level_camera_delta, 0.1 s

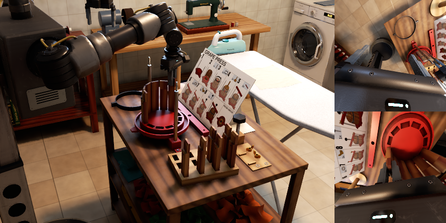R 27 664 1414, 0 100 0, -59 0 -81, 10. L -298 462 1614, 0 100 0, 96 0 -29, 110. Base. Camera 1681, 0 50 87, 100 -1 0

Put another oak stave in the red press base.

R499505500500500500490 L500500500 B500500500
